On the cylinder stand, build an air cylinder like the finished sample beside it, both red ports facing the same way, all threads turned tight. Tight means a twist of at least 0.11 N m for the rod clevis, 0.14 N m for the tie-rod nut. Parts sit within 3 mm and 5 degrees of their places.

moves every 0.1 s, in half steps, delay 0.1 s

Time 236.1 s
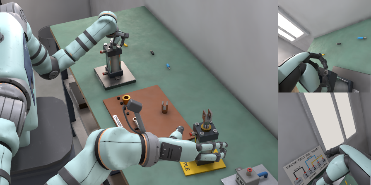C538 R524641397555539574581496441081t513490603i518589604m503590605e424652340 L466723618500600500482500402007t510475590i521447592m506463559e402709562

Lt501500500i499499500m500500502
Lt503501501i496498500m500501504
hold
L497490501t503504501i496497500
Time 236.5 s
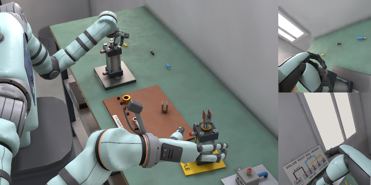C538 R524641397555539574581496441081t513490603i518589604m503590605e424652340 L466723618500600500482500402009t513476590i518445592m506464561e402709562

L499470502t501503500i498498500
L503458495500502500500i499498500
L507458483500508500500
L512470468500518500500
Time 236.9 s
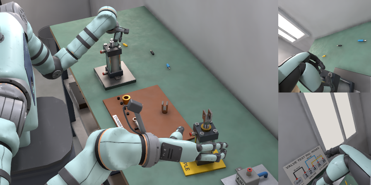C538 R524641397556539574581496441081t513490603i518589604m503590605e424652340 L467717617500600500480500402013t514479591i515443592m506464563e405708562

L518494453500528500500e489506491
L523512444500534500500e476508493
L524520440500536500500e474510494
L526524436500538500500e474508494
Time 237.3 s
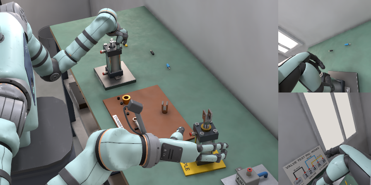C538 R524641397555539574581496441081t513490603i518589604m503590605e424652340 L472717606500600501459501409013t515479591i514442592m506464563e404709560

L526524436498538499500e477506496
L526524436497538501500
L526524436497538501500
L527524437498538499500
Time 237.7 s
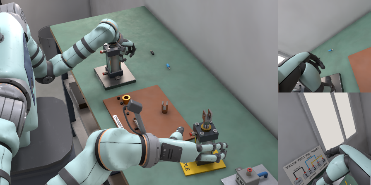C538 R524641397556539574581496441081t513490603i518589604m503590605e424652340 L478722592499600501435500424013t515479591i514442592m506464563e399711558

L527524437498536499500
L526524436498536499500
L526524436498538499500
L526524436498538499500
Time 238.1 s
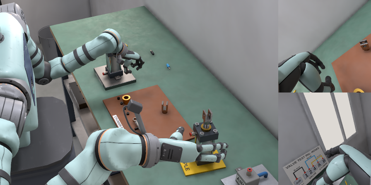C538 R524641397556539574581496441081t513490603i518589604m503590605e424652340 L483727579500600501418500443013t515479591i514442592m506464563e396711558

L527524437498538499500e502494513
L526524439500538500500
L526524439498536499500
L527524437498536499500
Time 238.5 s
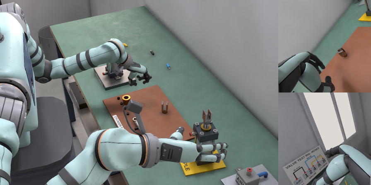C538 R524641397556539574581496441081t513490603i518589604m503590605e424652340 L490734563500600501404500472013t515479591i514442592m506464563e397711560

L527522437498538499500
L526522436498538499500
L525524438498536499500
L526524439498536499500
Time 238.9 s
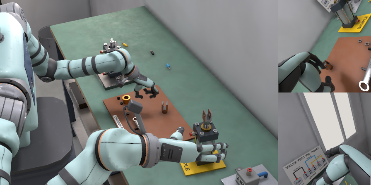C538 R524641397556539574581496441081t513490603i518589604m503590605e424652340 L497740548500600501400500500013t515479591i514442592m506464563e402710560

L527522437500538500500
L526522439500538500500
L526522439498536499500
L526522436497536501500
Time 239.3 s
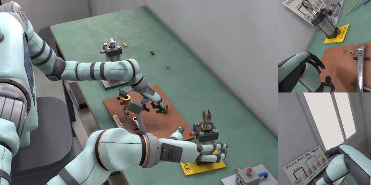C538 R524641397556539574581496441081t513490603i518589604m503590605e424652340 L503746534500600501404500529013t515479591i514442592m506464563e409708559

L526522436498536499500
L525522441498536499500
L524520442500536500500
L519516451500530500500
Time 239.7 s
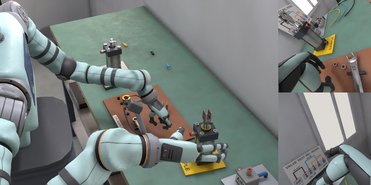C538 R525641397556539574581496441081t513490603i518589604m503590605e424652340 L508751521500600500414500552013t515479591i514442592m506464563e420705556

L514510464498520499500
L508504479498512499500
hold
L497498501
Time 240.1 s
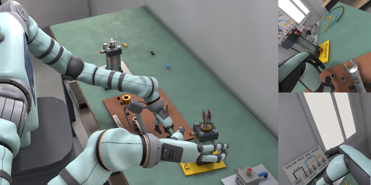C538 R525641397555539574581496441081t513490603i518589604m503590605e424652340 L512754512500600500425500566013t515479591i514442592m506464563e427702552

hold
hold
L497508501
L497518501
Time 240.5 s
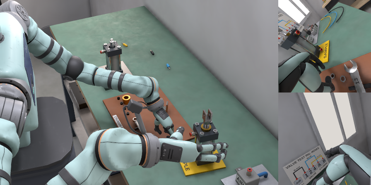C538 R524641397555539574581496441081t513490603i518589604m503590605e424652340 L512754512500600500425500566013t515479591i514442592m506464563e427702552

L499524502
L498526503
L497522501
L497518501
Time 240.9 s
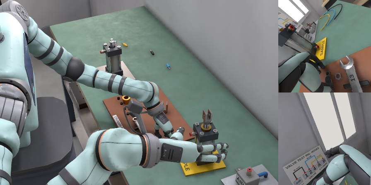C538 R525641397555539574581496441081t513490603i518589604m503590605e424652340 L512760512500600500425500566013t515479591i514442592m506464563e428703550

L496508502
hold
hold
Lt500497500i500502501
Lt500495500i500504501
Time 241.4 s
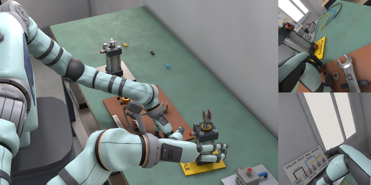C538 R524641397556539574581496441081t513490603i518589604m503590605e424652340 L512762512500600500425500566013t515479590i514442591m506464563e428703549

hold
Li500504501
Li500504501
Lt500499500i500504501
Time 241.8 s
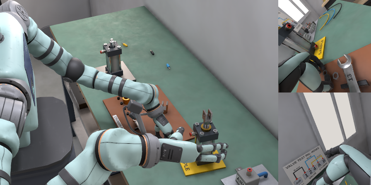C538 R524641397556539574581496441081t513490603i518589604m503590605e424652340 L512762512500600500425500566006t515474590i515447591m506464563e428703549

Lt500498500i500504500
Lt500498500i500504500
Lt500501500i500500501
Lt500499499i500502499m500500498
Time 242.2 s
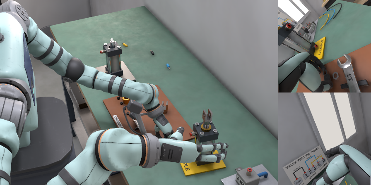C538 R524641397556539574581496441081t513490603i518589604m503590605e424652340 L512762512500600500425500566004t515473590i515450591m506464563e428703549

Lt501496498i501504498m500500497
hold
Lt501495498i501505498m500500497
Lm500500497
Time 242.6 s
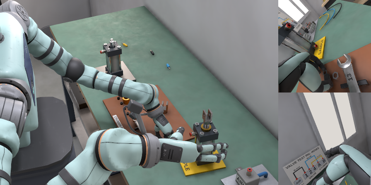C538 R525641397555539574581496441081t513490603i518589604m503590605e424652340 L512762512500600500425500566003t515473589i516451590m506464560e428703549

hold
Lm500500497
Lt500495499
L496498502
L495484504m500500498
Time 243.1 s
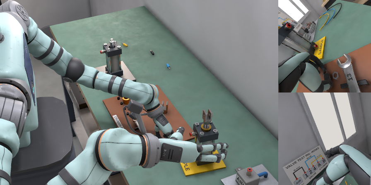C538 R524641397555539574581496441081t513490603i518589604m503590605e424652340 L512762512500600500425500566003t515472589i516451590m506464556e428703549

L495466509
L485452526500498500500i501506498m500499498
L471448546500494500500
L460452565500490500500
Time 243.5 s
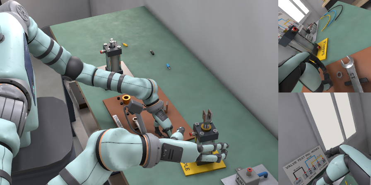C538 R525641397555539574581496441081t513490603i518589604m503590605e424652340 L511756515500600500424500565002t515472590i515451591m506463554e425703553

L454460579500488500500
L451464587500488500500
L451464587499488502500
L452464586499488502500
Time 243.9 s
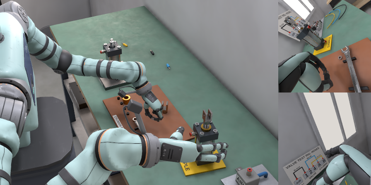C538 R524641397555539574581496441081t513490603i518589604m503590605e424652340 L501747531501600501419500558003t515472590i516451592m506463553e414703566

L452464586500488500500
L452464586500488500500
L451466587499488502500
L452466586499488502500
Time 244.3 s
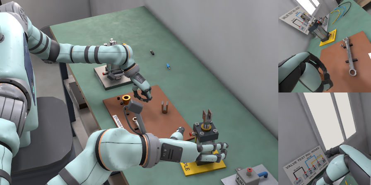C538 R525641397555539574581496441081t513490603i518589604m503590605e424652340 L491739550500600500414500550003t515472590i516451592m506463553e401699578

L452464586500488500500
L452464586500488500500
L453466584500488500500e445466530
L453464584500488500500e448466525
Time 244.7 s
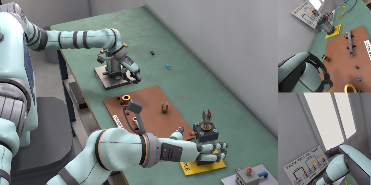C538 R524641397555539574581496441081t513490603i518589604m503590605e424652340 L480732569500600500409500542003t515472590i516451592m506463553e388691588

L451464585500488500500e449462524
L451466585502488501500e452460523
L453466584502488501500e457460519
L453464584499488502500i501507496m500499499e460460516
